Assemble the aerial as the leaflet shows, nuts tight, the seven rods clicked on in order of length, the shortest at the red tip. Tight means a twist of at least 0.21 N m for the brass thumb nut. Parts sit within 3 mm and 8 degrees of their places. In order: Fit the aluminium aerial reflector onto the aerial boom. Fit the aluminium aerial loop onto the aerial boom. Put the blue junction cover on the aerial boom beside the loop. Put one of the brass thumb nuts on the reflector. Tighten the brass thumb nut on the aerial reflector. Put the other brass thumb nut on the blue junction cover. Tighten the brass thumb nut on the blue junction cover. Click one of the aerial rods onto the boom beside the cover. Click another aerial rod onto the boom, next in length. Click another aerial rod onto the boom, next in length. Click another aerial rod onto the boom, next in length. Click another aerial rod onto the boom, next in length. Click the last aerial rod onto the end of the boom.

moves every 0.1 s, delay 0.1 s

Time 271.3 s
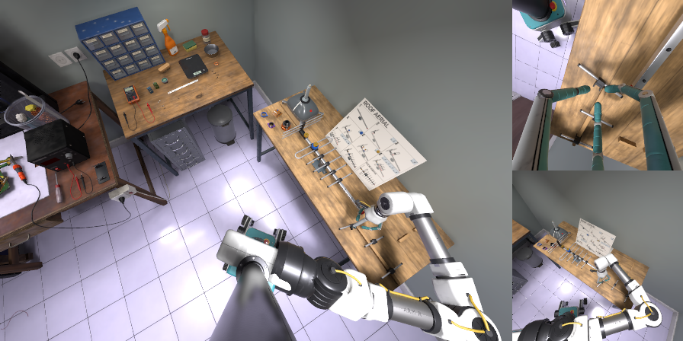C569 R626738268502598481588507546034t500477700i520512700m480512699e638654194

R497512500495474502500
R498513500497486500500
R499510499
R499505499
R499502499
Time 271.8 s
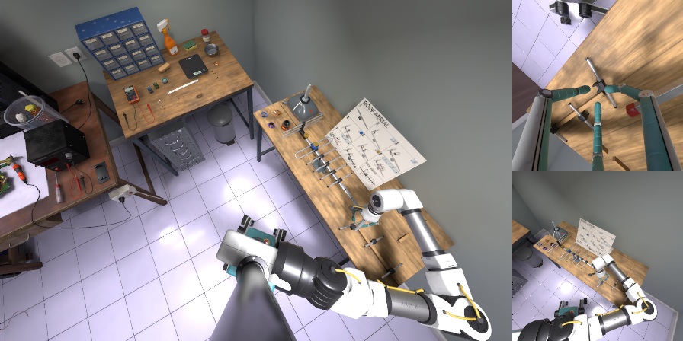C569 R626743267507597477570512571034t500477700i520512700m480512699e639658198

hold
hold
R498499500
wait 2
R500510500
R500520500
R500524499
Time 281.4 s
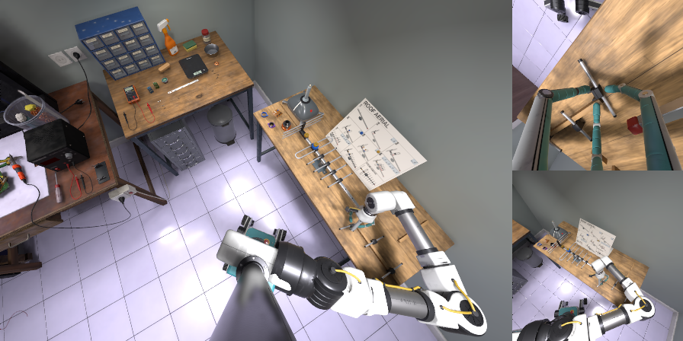C569 R628751268508597477570511571034t500477700i520512700m478510698e640660200

R498494498
R498484498m503504503
R499479499
R499478499m500499499
R498484499m499498498
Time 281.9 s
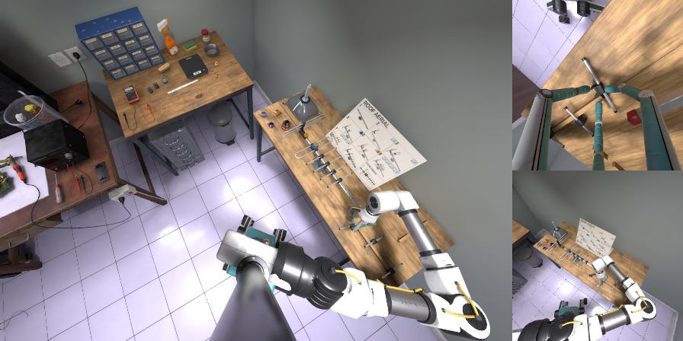C569 R627746267507597477570512571034t500477700i520512700m482514702e639659199

R498490500m498498498
R498494500
R499496500
hold
hold
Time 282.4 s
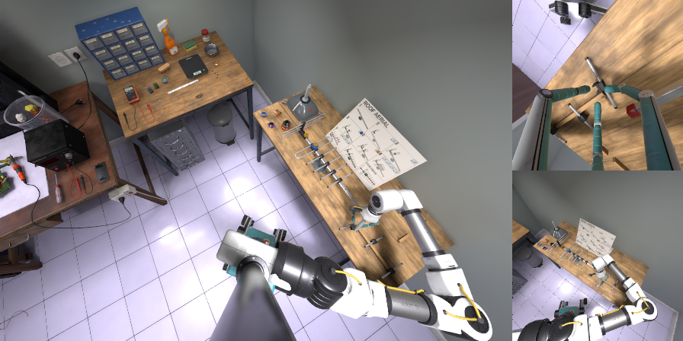C569 R627743267507597477570512571034t500477700i520512700m480512699e639658198

hold
R499510499
R499521499
R499525499
R499520500
R498512500
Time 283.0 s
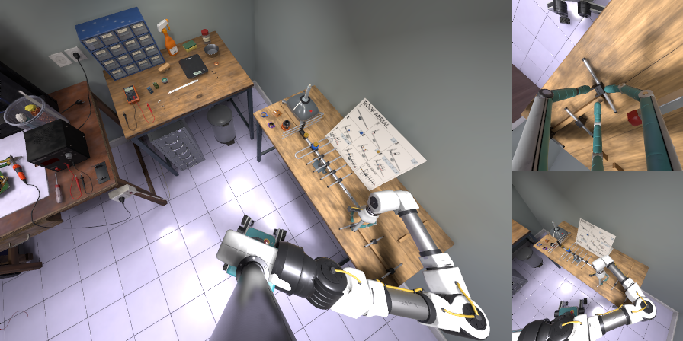C569 R627749267507597477570512571034t500477700i520512700m480512699e639659199

R498507500
R498506499
R499506499
Rm502502502
hold
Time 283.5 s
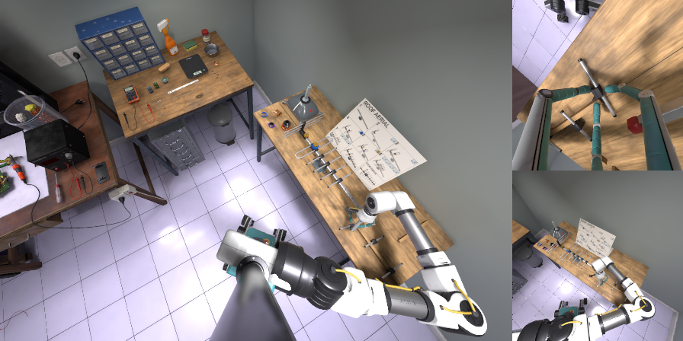C569 R628751268508597477570511571034t500477700i520512700m478510698e640660200

Rm503503503
hold
Rm503504504
R498504498
R498494498
R498484498m503505503
R499479499
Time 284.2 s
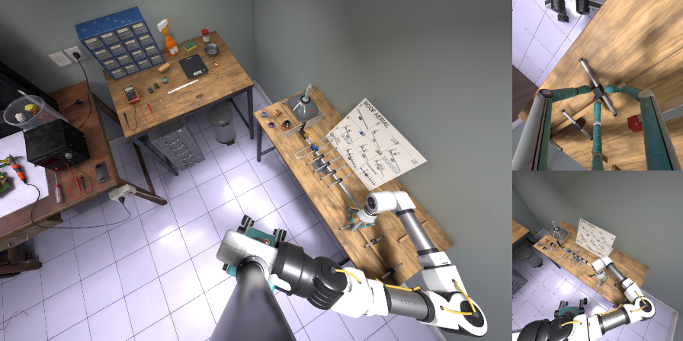C569 R628750267508597477570512571034t500477700i520512700m480512701e640660200

R498478499m500499499
R498484499m498497498
R498489500
hold
R499496500
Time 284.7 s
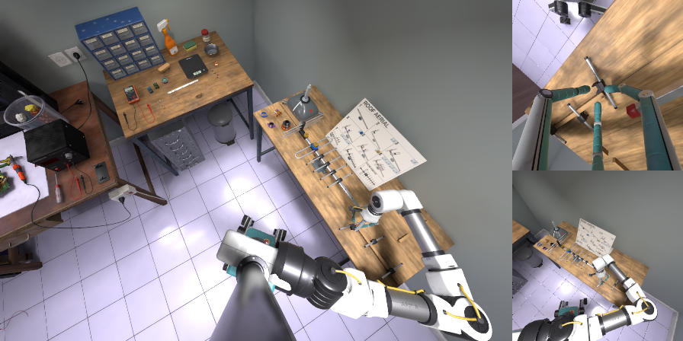C569 R627743267507597477570512571034t500477700i520512700m480512700e639658198

hold
hold
hold
R498510499
R498521499500499500500
R498525499
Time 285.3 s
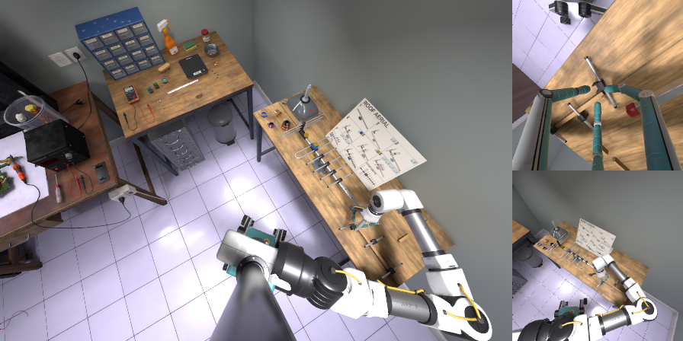C569 R627744267507597477570512571034t500477700i520512700m480512700e639658198

R499520500
R499513500
R499507500
R498507499
hold
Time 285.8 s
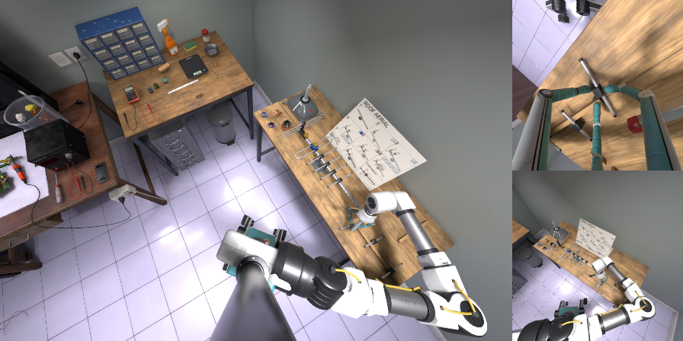C569 R628751268507597477569512571034t500477700i520512700m479510698e640660200

Rm502503502
hold
Rm502504503
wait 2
R499494498m503505504
R499484498
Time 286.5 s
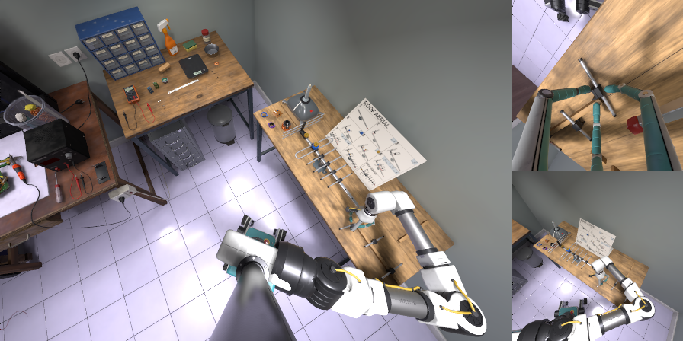C569 R628751268508597477569511571034t500477700i520512700m479510698e640660200

R499478499m502505503
R498478499m500499499
R497484499m499497498
R498490500
R499494500
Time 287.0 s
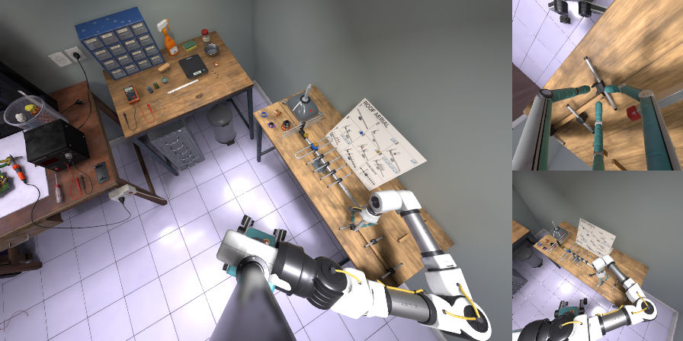C569 R627744267507597477569512571034t500477700i520512700m481513701e639658198

R499496500
hold
hold
hold
R491493494509500502500t500501500i499500500m500499500
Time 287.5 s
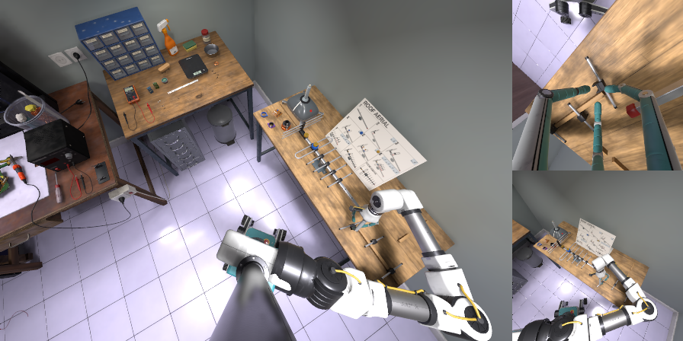C569 R627743267507597477569512571034t500477700i520512700m480512700e639658198

R483489489517500505500
R481491486520500506500e481460445
R483499489516501505500
R490506495509501503500
R496508498504500502500
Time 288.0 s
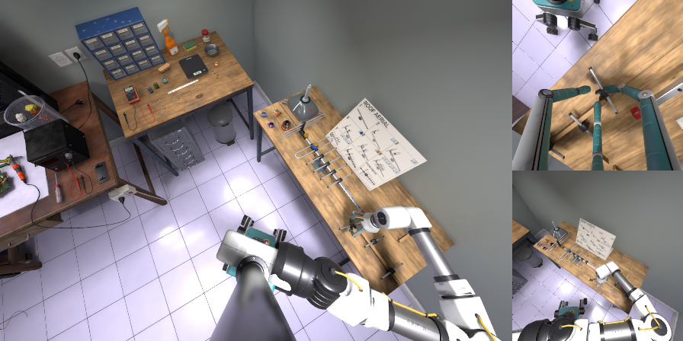C569 R621741265501600498569501572032t500477700i519512700m480511700e634646183

R498505499
R499503500
hold
hold
hold
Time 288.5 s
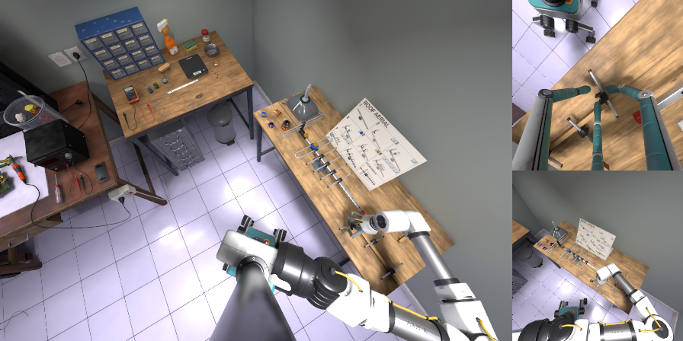C569 R620744265500600500569500573032t500477700i519512700m480511700e633645181

R498510499
R497521500
R498527500500501499500
R498525500
R498516499m500501501
R497514499
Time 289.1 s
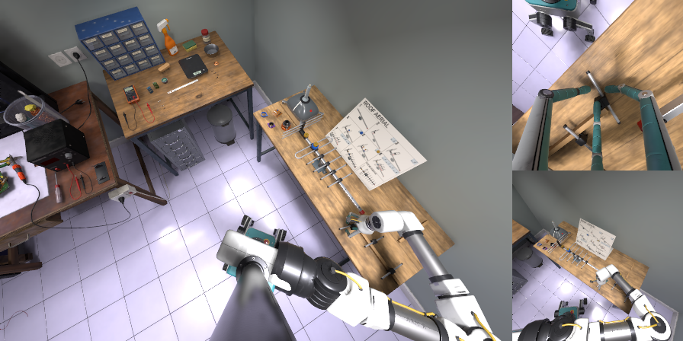C569 R621750265501600500569499572030t500477700i519512700m482509696e635647183

Rm496504506
Rm496505507
Rm495506508
Rt500503500i497498500m494506507
Rt500505500i495497500m497504506
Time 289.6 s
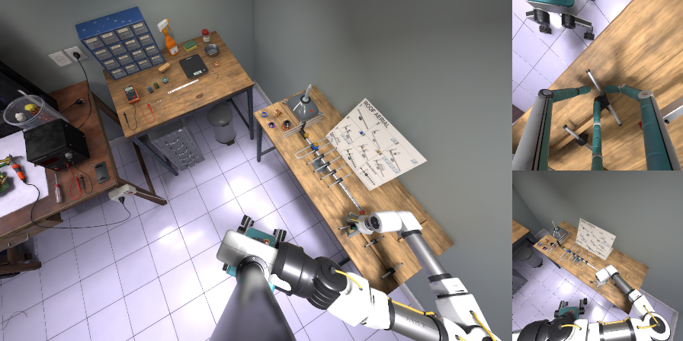C569 R622751265503600500570498572029t500478700i519512700m484508694e636647184

Rt500505500m497503506
Rt500505500i495497500
Rt500505500i495497500m497503506
Rt500505500i495497500
Rt500505500i495497500
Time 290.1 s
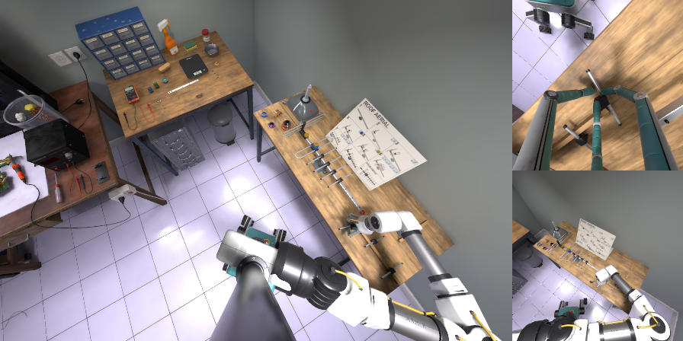C569 R622751265503600500570498572017t500486700i511507700m484507694e636647184

Rt500505500i495497500m493506506
Rt500505500i495497500
Rt500505500i495497500
Rt500505500m492506506
Rt500503499i496497498m496504505
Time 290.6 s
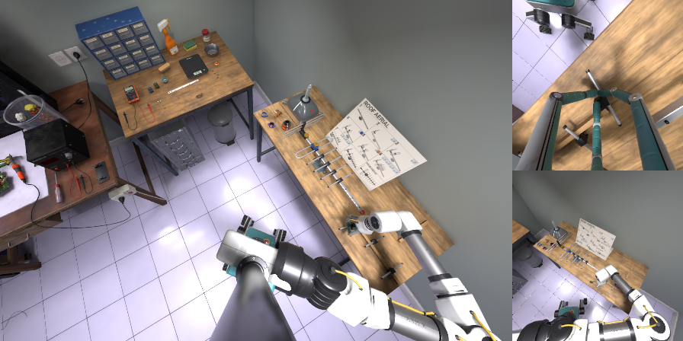C569 R622751266503600500570498572007t500494700i505504700m483508694e636647184

Rt500507497i490493496m503501504
Rt500504498i494495497m500502505
hold
hold
Ri495495498
hold
hold
hold
Ri496496498
Rt500503499
hold
hold
hold
hold
Rt500502499
hold
hold
hold
hold
Ri496497498
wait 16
Ri497497498
hold
R495510500
R489510504
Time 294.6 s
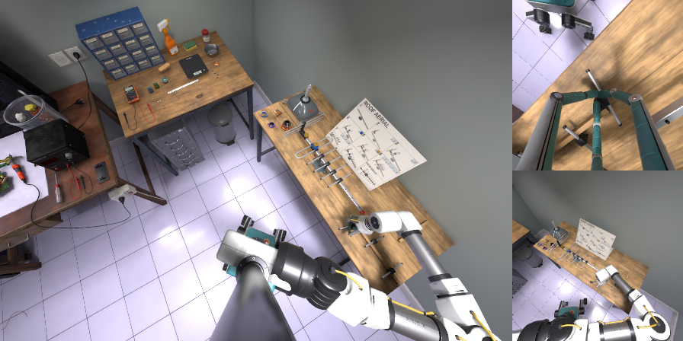C569 R622751265503600500570498572005t500495699i503504699m484507693e636647184

R483510507
R479510510500499503500
R479511509
R483512507
hold
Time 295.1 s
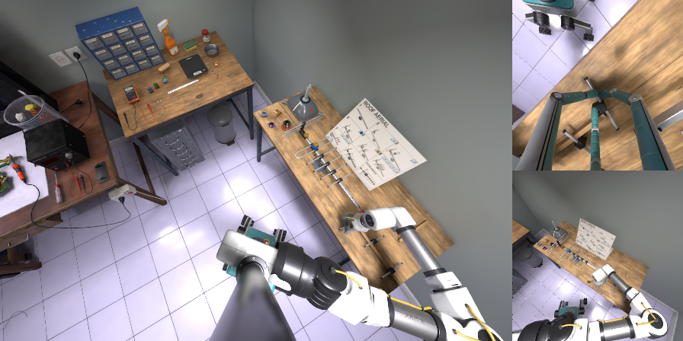C569 R618751268504600500569497572018t500495699i503504699m467512696e637650187

Rt500502499
R492513502m519497501
hold
hold
Rm518495501
Rt500499499i499499499
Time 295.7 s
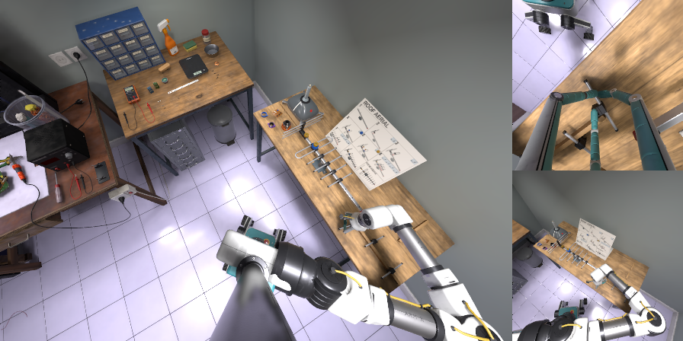C569 R617751269506600499570497572020t500495699i503504699m463513697e637651189

Rt500491500i508504500m517496502
Rt500483501i516508501m516497503
Rt500483501i517509501
Rm519496503
Rt500497500i504502500m523495503
Ri501500500m526494502
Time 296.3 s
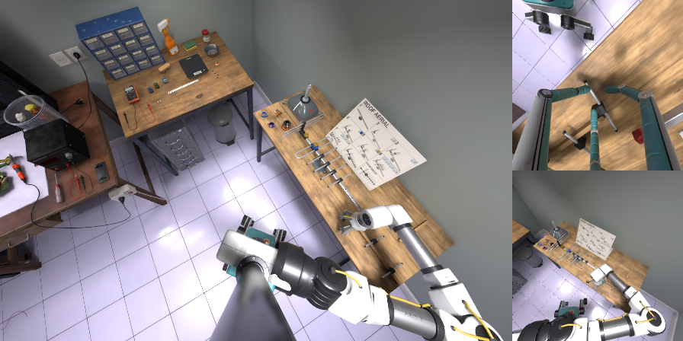C569 R617751269506600499569497572046t500476699i520513700m462513697e637651189

Ri500499500m529494502
Rt500501500m532494501
Rm534493500
Ri499499500m536493499
Rm538493497
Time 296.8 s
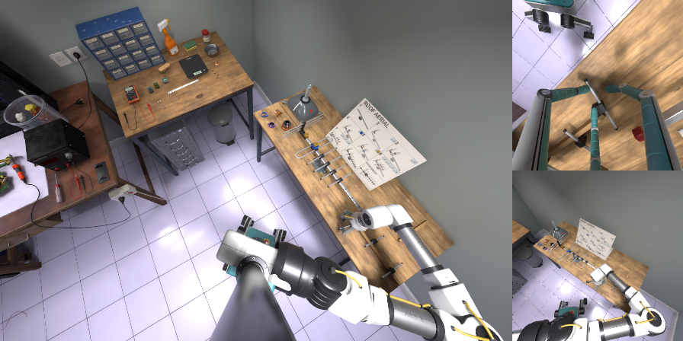C569 R617750269507600499570496572044t500476699i521513700m465512700e638651189

Ri500499500m540493496
Rm541494495
Rm542495495
Rm542495494
R490508504502500508500m543496494
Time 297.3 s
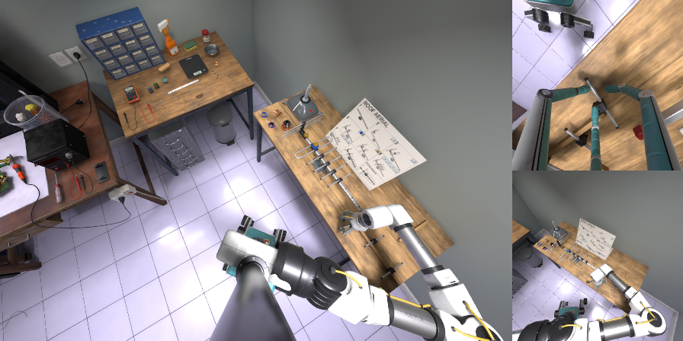C569 R618750268507600499570496571041t500476699i520511700m468512701e637651189

R490497505502502507500m544496493
R492489506503511506500m543496492
R499483503503523502500m503498498
R501482500504537499500m476502504
R502486500504547496500m472502505
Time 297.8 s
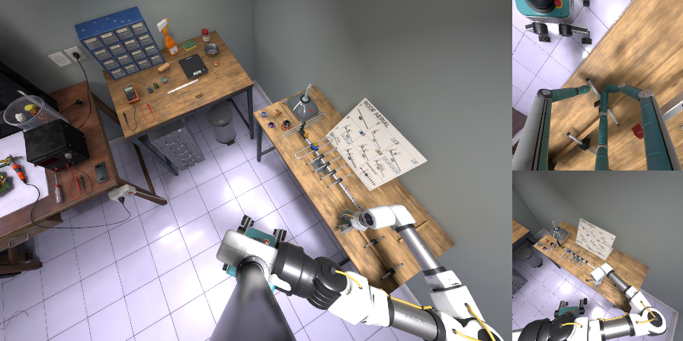C569 R614747269503600500578498562027t500476699i521512700m509509694e636649186

R503489502503554495500m481502503
R503490503501556494500m491501501
R503490504500557493500
R504490504499557493500
R505491505497557493500
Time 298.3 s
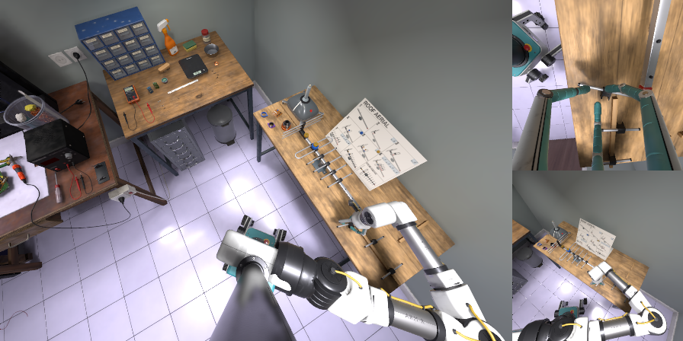C569 R617742269510599498599489487034t500476699i521512700m480511699e637650189

R505491504496557494500
R504492505495555495500e507513524
R505492504495552495500
R504498504496543496500
R503508502497531497500
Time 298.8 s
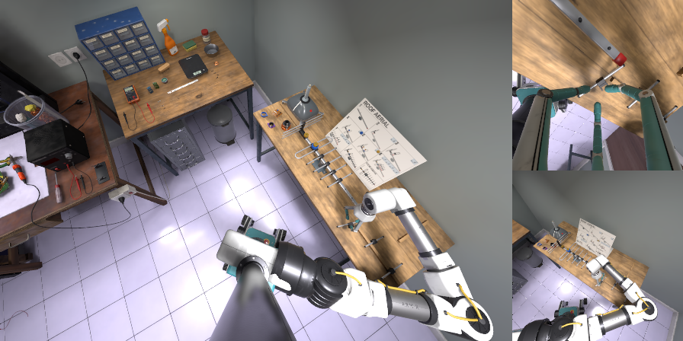C569 R620739271511598482554479418034t500476699i521512700m480512699e640657200

R501513501498518499500
R500512499
R499507500500503500500
R498504500
hold
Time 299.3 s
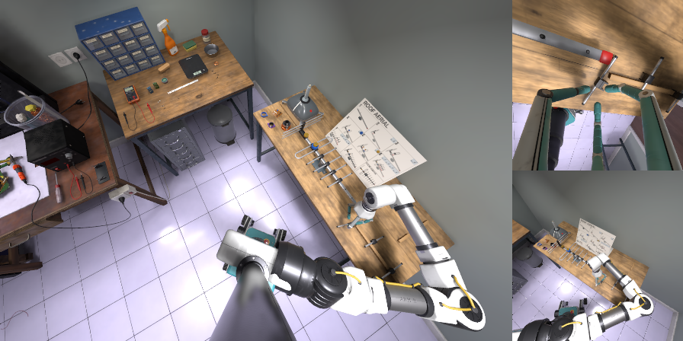C569 R621743271506597476527476407034t500476699i521512700m480512699e640660203

hold
hold
R491502493507502501500
R483504486513503503500
R478508481517505504500
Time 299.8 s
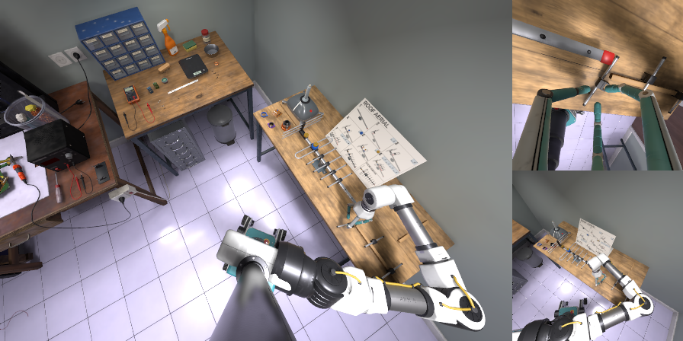C569 R620744270506597478527478406034t500476699i521512700m480512699e640660202

R479511483517504505500
R485517490512503504500
R491520495507502502500
R496518498503501501500
R498512499
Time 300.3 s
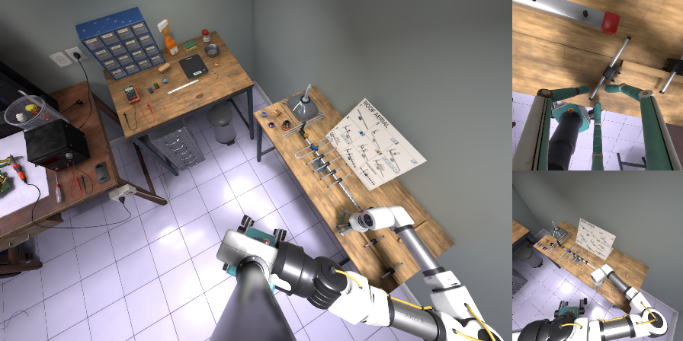C569 R612750267500600499522499402034t500476699i521512700m480512699e636650187

R499506500
hold
R499501500
hold
hold
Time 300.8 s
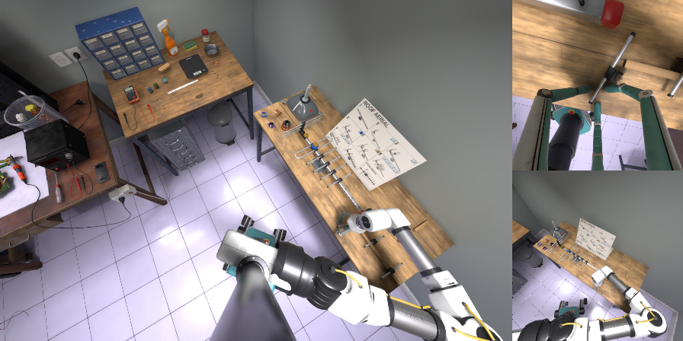C569 R612754266500600500522500402034t500476699i521512700m480512699e636650187

hold
Rt500502500i497499500m502499500
Rt500505500i495497500m504498500
Ri495497500
Rt500504500i495497500m504498500
Rt500504500i495497500m504498500
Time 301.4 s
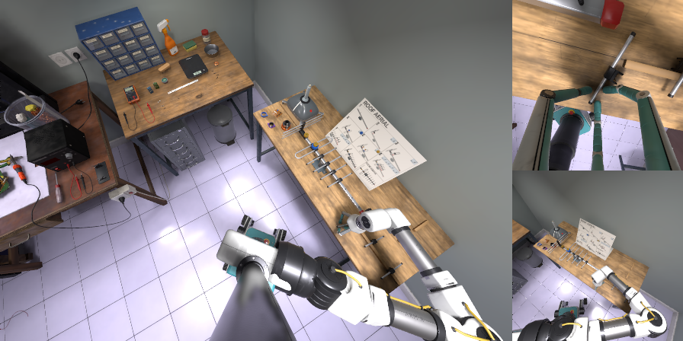C569 R612754266500600500522500402025t500481699i516509700m483510699e636650187

Rt500504500i495497500m504498500
Rt500504500i495497500m504498500
Rt500504500i495497500m504498500
Rt500504500i495497499m504498500
Rt500499500i499499499m504498500
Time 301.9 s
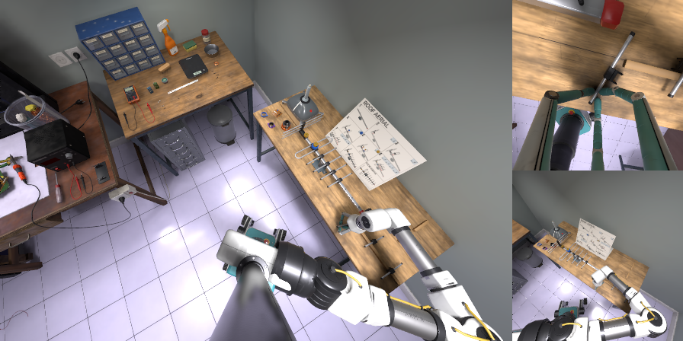C569 R612754266500600500522500402011t500487700i509505700m490506699e636650187

Rt500499500m504497500
Rm504497500
Rm504497500
Rt500502500i499499500m501499500
Rt500507498i494496498m505496497
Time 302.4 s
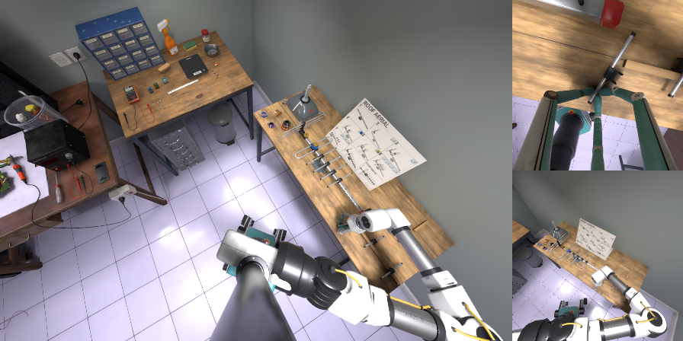C569 R612754266500600500522500402008t500485700i508505699m494504700e636650187

Rt500511496i489494495m510494495
R497498499t500512496i488493495m512492494
R492498498t500511496
R485499496i490492496m511491495
R481499496
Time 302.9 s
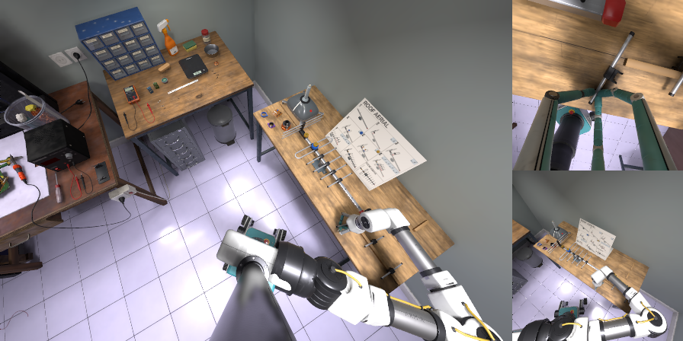C569 R611754266500600500522500402003t500488699i505504698m496504699e636650187

R480499496
R487499497
hold
R497499499
Ri490492495m510490494
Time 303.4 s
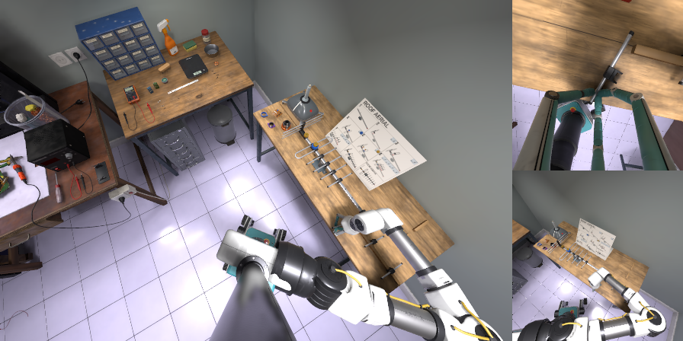C569 R605754265500600500522500402003t500488699i505504699m496504699e636651188

hold
Rt500508497i492494496m508492496
Rt500503499i497498499m503498499
Rt500500499i501501500m500501500
Rt500499500m499501500
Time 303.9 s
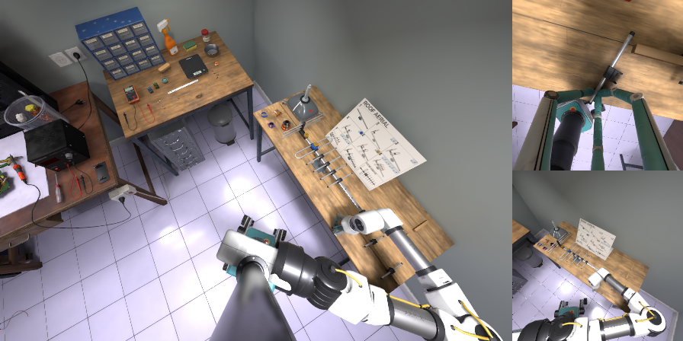C569 R605754265500600500522500402005t500487699i506504699m495504699e636651188

Rt500499500i502501500m498501500
Rt500498500i502501500m498501500
Rt500495500i507503500m493504500
Rt500489500i512506500m487507500
Rt500492501i511506501
Rt500497501m492503501
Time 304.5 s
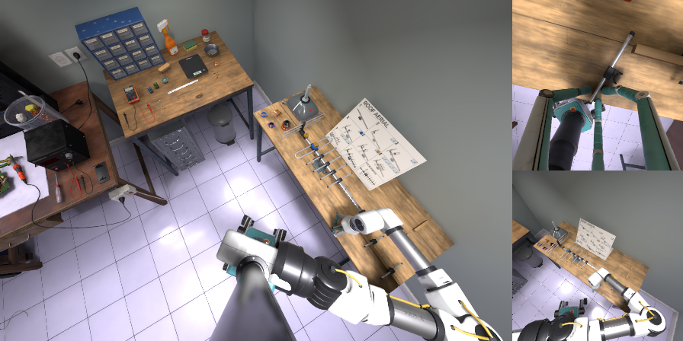C569 R605754265500600500522500402027t500477699i516509699m485510699e636651188

R499496500t500501500
R500486500
R503474501498500499500
R510468504493499498500
R518469508488499497500
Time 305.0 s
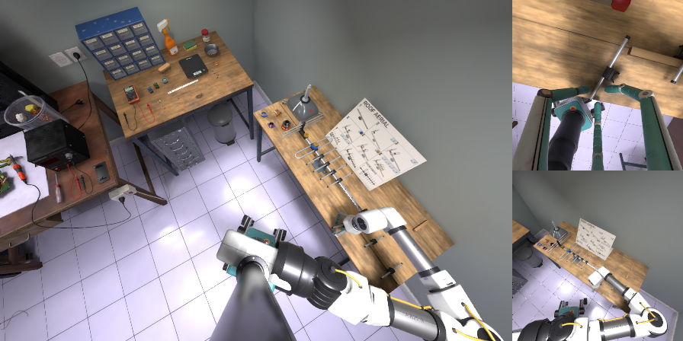C569 R606749265500600498522498402034t500477699i520512700m480512700e636650187

R524474511485499497500
R525480511484499496500
R519492508488499497500
R511503505492499497500
R504509501496500498500
